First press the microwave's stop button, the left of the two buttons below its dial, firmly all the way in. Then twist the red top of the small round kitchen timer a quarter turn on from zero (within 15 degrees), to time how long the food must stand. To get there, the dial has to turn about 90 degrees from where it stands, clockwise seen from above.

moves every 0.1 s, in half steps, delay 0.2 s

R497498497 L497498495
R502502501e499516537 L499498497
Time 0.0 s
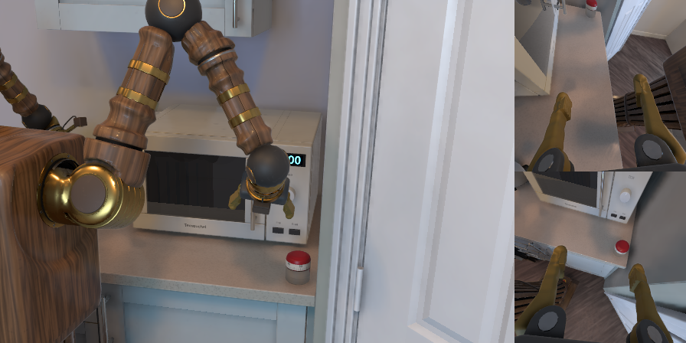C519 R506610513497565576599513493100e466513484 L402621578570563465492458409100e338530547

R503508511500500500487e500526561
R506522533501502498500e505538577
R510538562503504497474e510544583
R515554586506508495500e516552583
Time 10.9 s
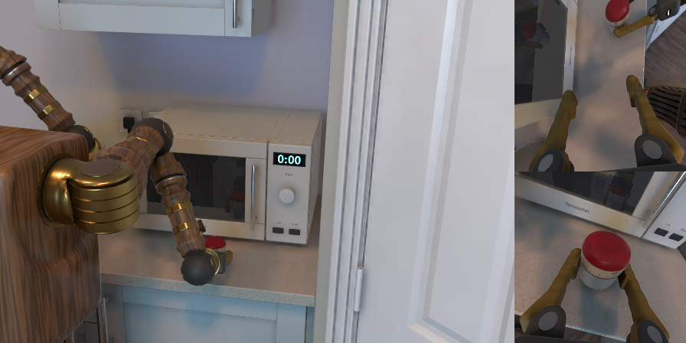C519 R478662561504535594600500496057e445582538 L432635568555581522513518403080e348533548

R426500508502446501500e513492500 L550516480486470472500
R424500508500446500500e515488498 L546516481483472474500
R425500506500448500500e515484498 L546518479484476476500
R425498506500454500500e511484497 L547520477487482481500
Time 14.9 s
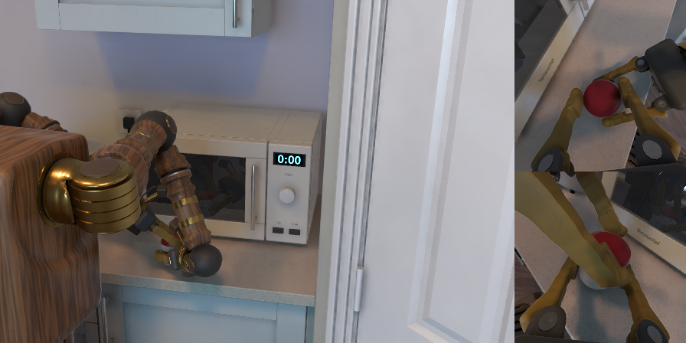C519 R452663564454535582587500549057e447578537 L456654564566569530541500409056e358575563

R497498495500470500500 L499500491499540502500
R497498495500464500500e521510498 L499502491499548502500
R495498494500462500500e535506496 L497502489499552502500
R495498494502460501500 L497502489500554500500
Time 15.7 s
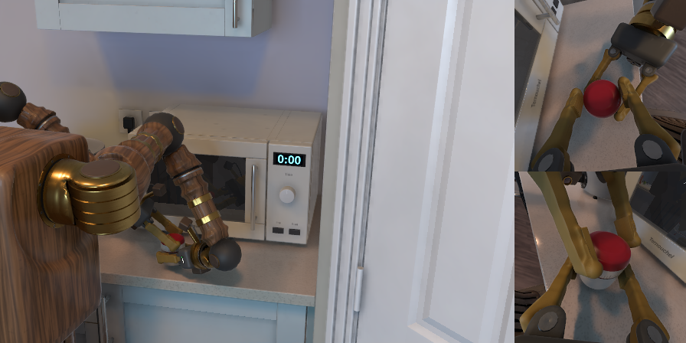C519 R452663564433534566570500571057e451579537 L456654563572569502502501400056e356569563

R498498493503462499500 L497500489499554502500
R497498495503462499500 L497500489499554502500
R497498495503462499500 L495502490499552502500
R497498495501466498500e515524498 L495500490499544502500
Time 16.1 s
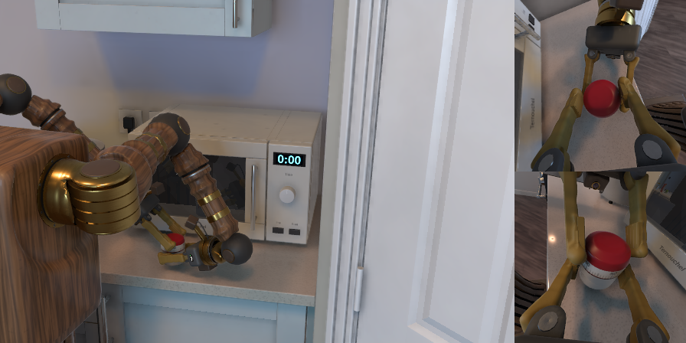C519 R451663564423534554558500582057e454579537 L456654562571569484478501403056e361563559

R497498495501474498500 L495500490499536502500
R498498493501482498500
L496500492500514500500
Re513512498
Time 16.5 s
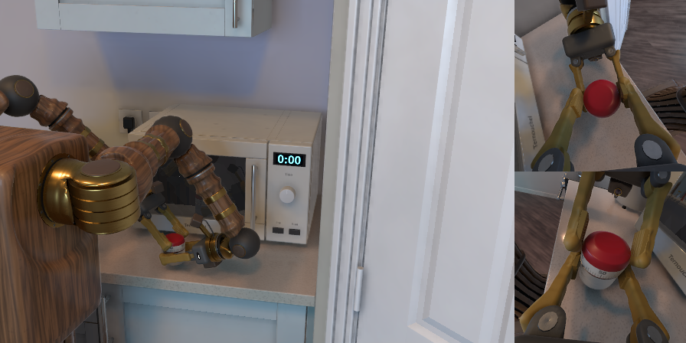C519 R451663564415534539542500591057e455580536 L456654562564570467454500411056e366564557

L495500494
R499496497
hold
L497498495500502500522
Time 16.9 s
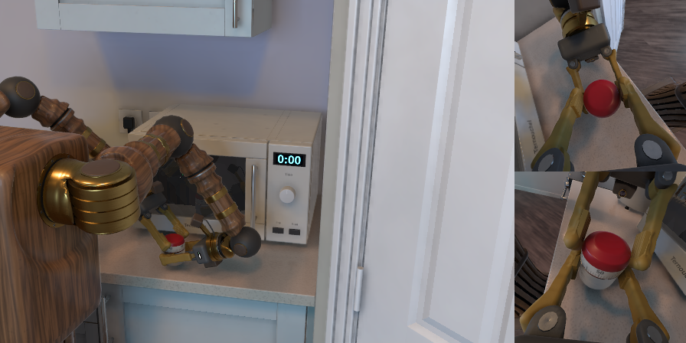C519 R451663563414535537540500592057e456580536 L455654561563569465451501413056e367564556

hold
hold
hold
L497496497
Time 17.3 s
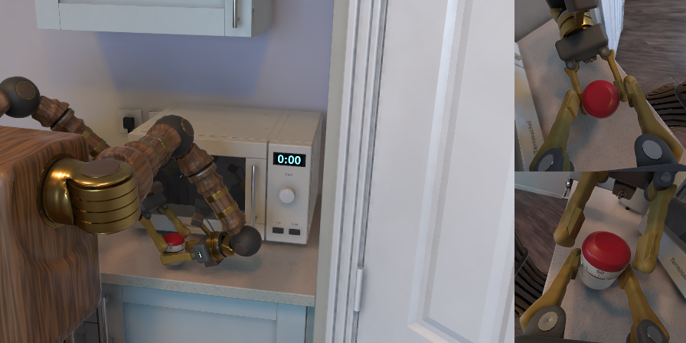C519 R451663564414535537539500592057e456580536 L455654561563570465451501413073e367564556

L492486500
L484472503
L467446513e490476499
R501498496 L449426524500500500518e478456497
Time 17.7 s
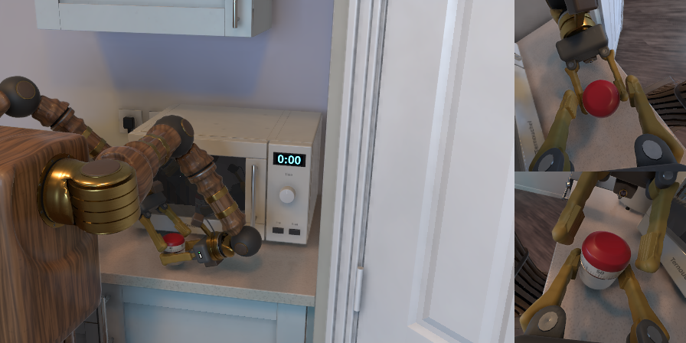C519 R451663564414535536539500592057e456580536 L455653561562570465450501413079e367564556

R511498493500504500500 L435412534
R524496491500508500500 L428410536500500500519e469446492
R539496489500520500500 L435426532e475462494
R549496490500532500500 L451444522
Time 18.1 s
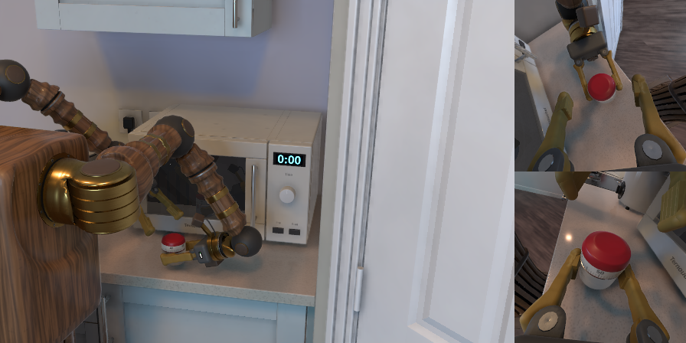C519 R452663564414535537539500592057e457580536 L449645565563570465450501413095e362555555

R554496489502542501500 L469468511
R553496491502548501500 L484484503
R551496491500550500500
R551496491500552500500
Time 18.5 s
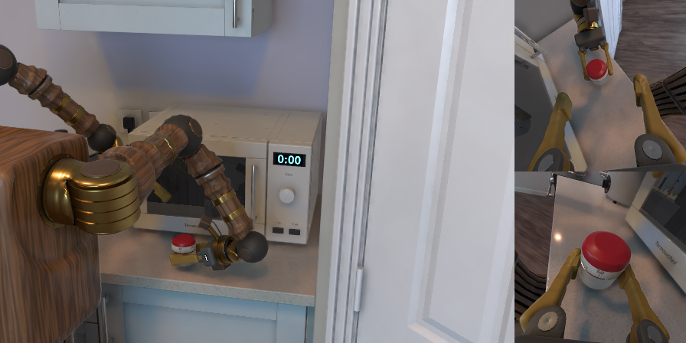C519 R459663562421535551554500584057e461579535 L441635570562570465450501413100e357546553

R552496489500552500500
R552496489500552500500
R552496489500552500500
R552496489500552500500
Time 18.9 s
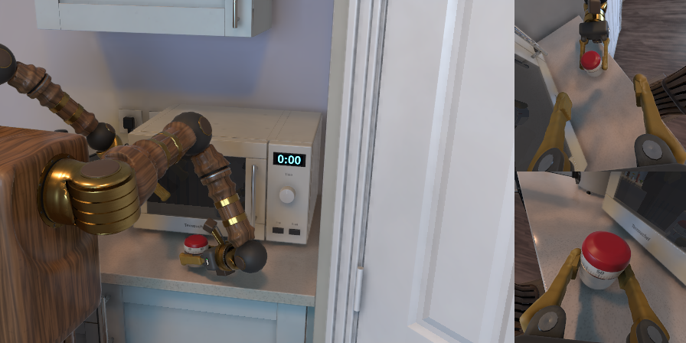C519 R467663562438534571575499566057e466577533 L440634570562570465450501413100e356545553

R552496489500552500500
R552496489500552500500
R552496489500550500500
R552498487500550500500e503504499
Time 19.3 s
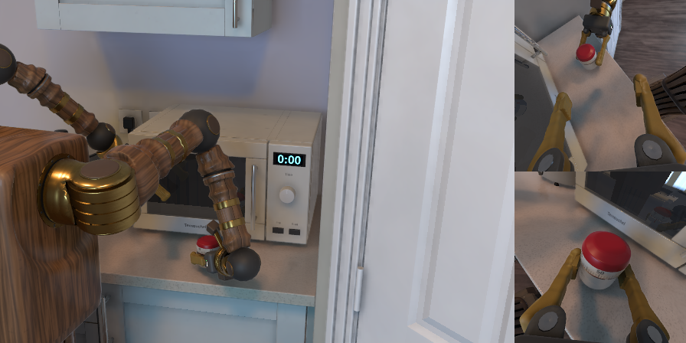C519 R475662561457534584589500545057e471575532 L440634570562570465450501413100e356545553

R552498487500552500500e478512510
R553498485500552500500e459520519
R552496487500554500500e447520521
R553496485502552501500e445516523
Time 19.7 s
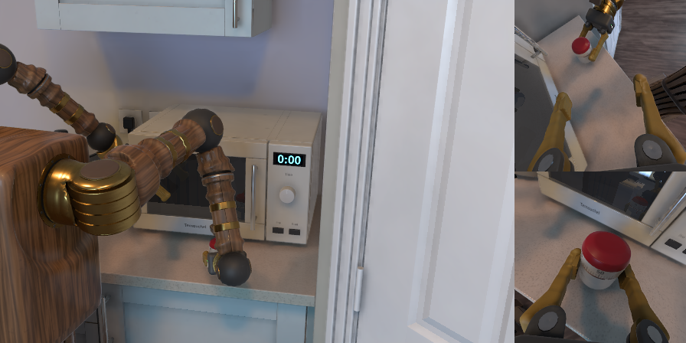C519 R484662560485535593599500516057e472575531 L440634570562570465450501413100e356546553

R553496485502554501500e441514521
R553496485502552501500e437514520
R553496485500554500500e431510518
R551496484500554500500e441504513
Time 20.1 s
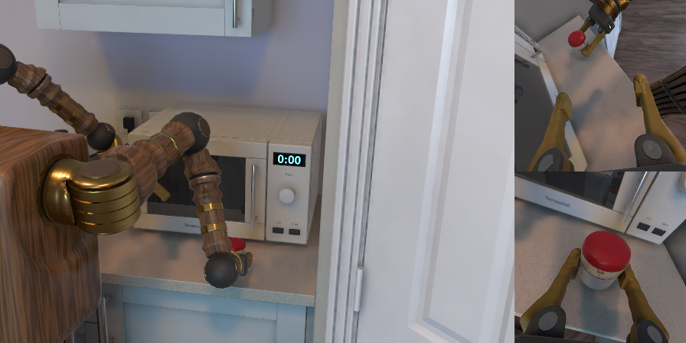C519 R491662558508534594600500492057e465577534 L440634570562570465450501413100e356545553

R551496484502554501500
R552496483502554501500
R552498483502554501500
R552498483499552502500
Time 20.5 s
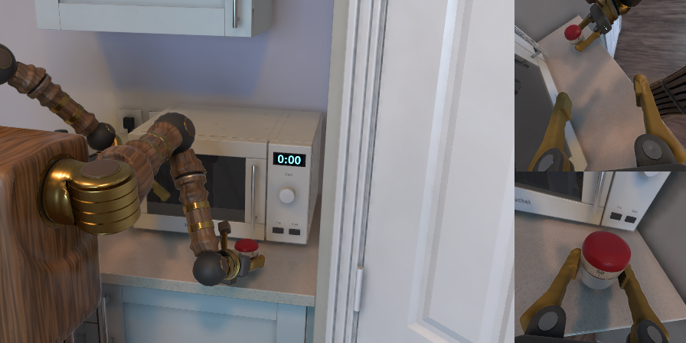C519 R501662556537534586592500461057e457578536 L440634570562570465450501413100e356545553

R552498483499552502500
R552498483499552502500
R552498481500552500500e483488501
R550498480500554500500e476490503
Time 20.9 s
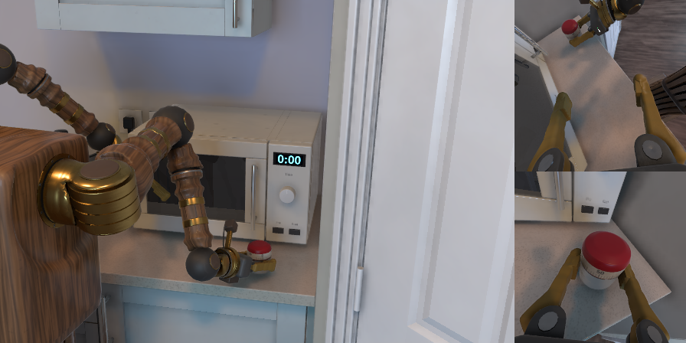C519 R509662554559534573578500437057e456575536 L440634570562570465450501413100e356545553

R548498481500552500500
R548498481500552500500
R548500479500552500500
R553502479500552500500
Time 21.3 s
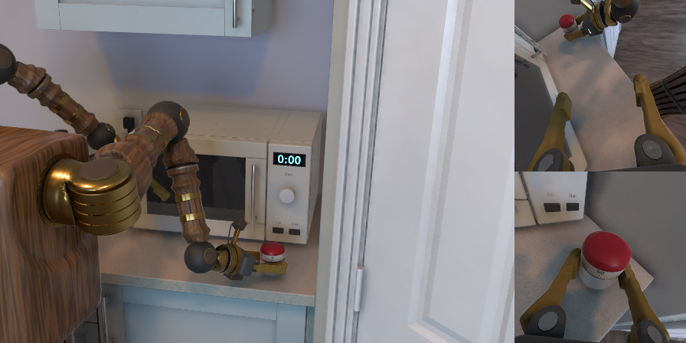C519 R517662552577534553557500418057e454572536 L440634570562570465450501413100e356545553

R559504479502544501500
R563510478502532501500e514532502
R552514483500518500500e507536504
R534516485
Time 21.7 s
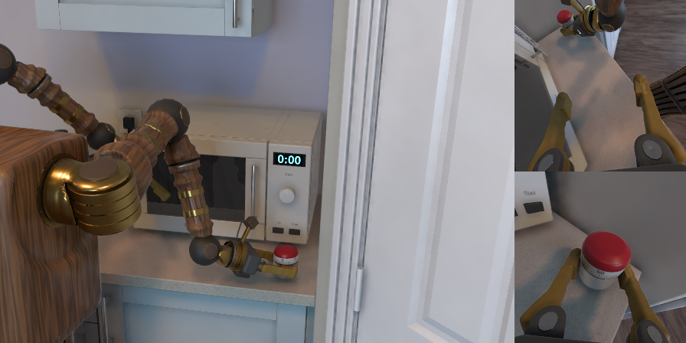C519 R525663550588534533536500407057e454571536 L440634570562570465450501413100e356545553

R515512492
R504506493500502500521
R502502494
hold
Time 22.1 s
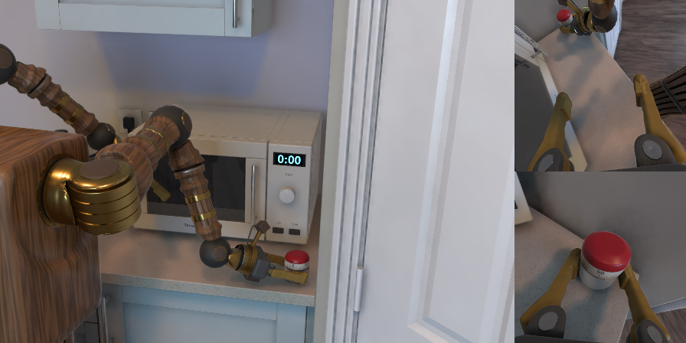C519 R531665548590534527528500404057e455574536 L440634570562570465450501413100e356545553

hold
R497498495
R488496492
R474494488
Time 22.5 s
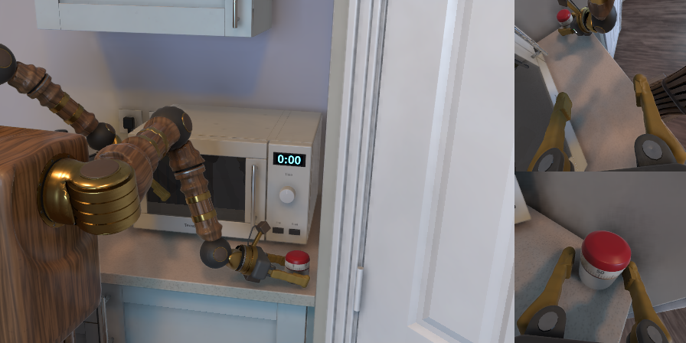C519 R532666548590535526528500404078e455575536 L440634570562570465450501413100e356545553

R449488482
R426480475501500498519
R411470470
R409462470501500498519e439470500
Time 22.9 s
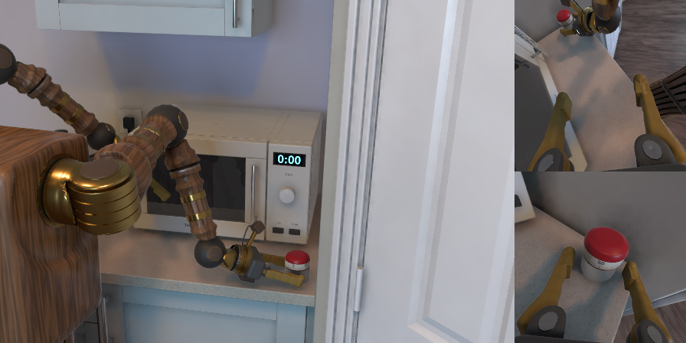C519 R527665547590535526528500404078e453574536 L440634570562570465450501413100e356545553

R425464472e459468498
R446470479e485472495
R469482486
hold
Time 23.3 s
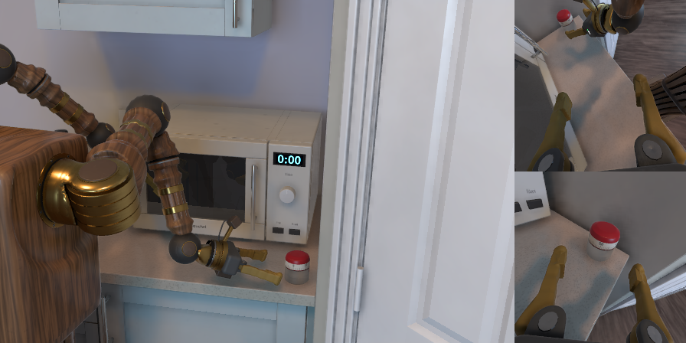C519 R514660543590534527528500404100e444569536 L440634570562570465450501413100e356545553

hold
hold
R499498496
hold
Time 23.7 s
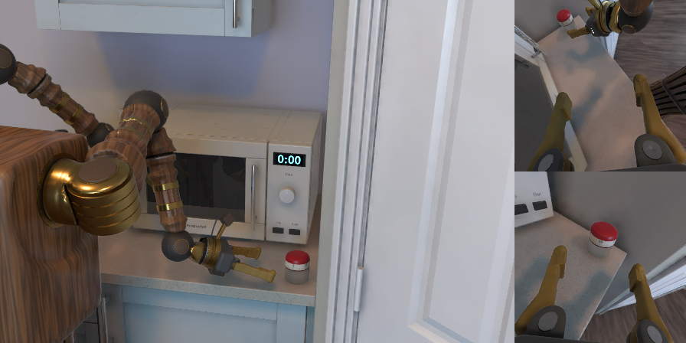C519 R511658542590534526528500404100e443566536 L440634570562570465450501413100e356545553

hold
hold
L499498497
L499496497
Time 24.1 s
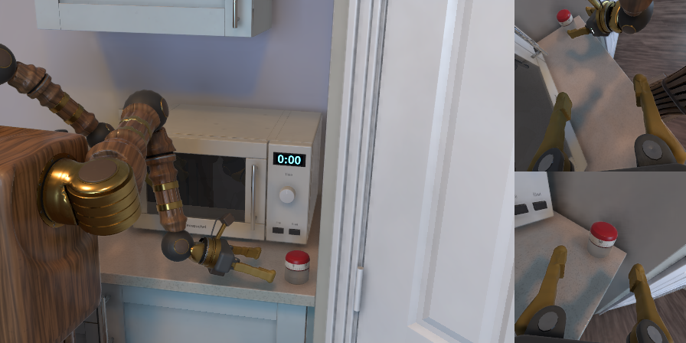C519 R511658542590534526528500404100e443566536 L440634570562570465450501413100e356545553

hold
hold
hold
hold
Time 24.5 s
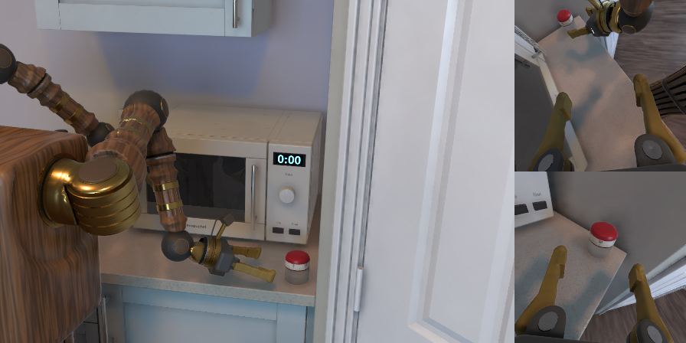C519 R511658542590534526528500404100e443566536 L440634570562570465450501413100e356545553

hold
hold
hold
hold
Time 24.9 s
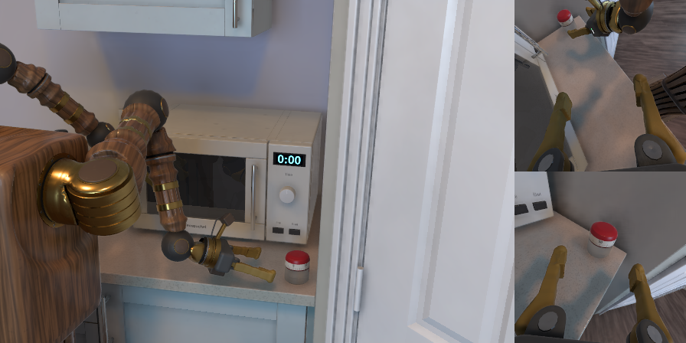C519 R511658542590534526528500404100e443566536 L440634570562570465450501413100e356545553

hold
hold
hold
hold
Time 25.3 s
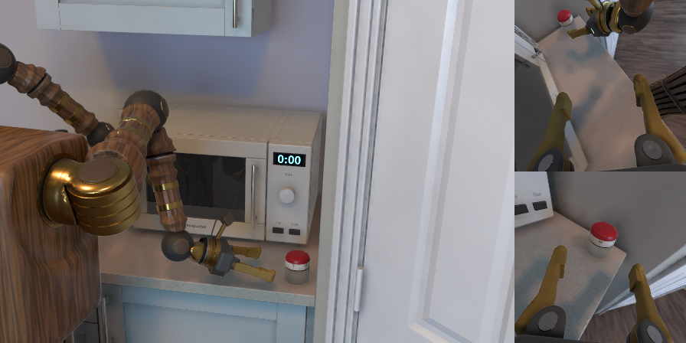C519 R511658542590534526528500404100e443566536 L440634570562570465450501413100e356545553

hold
hold
hold
hold
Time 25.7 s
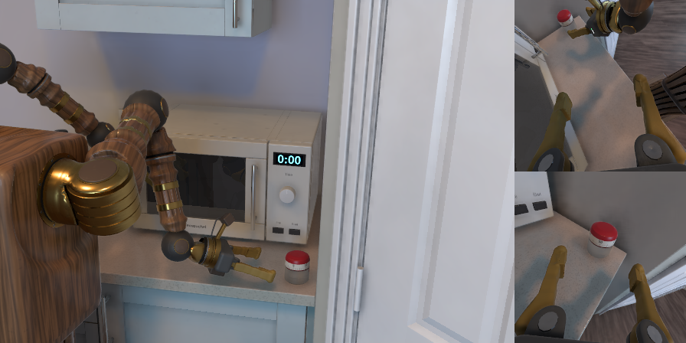C519 R511658542590534526528500404100e443566536 L440634570562570465450501413100e356545553

done
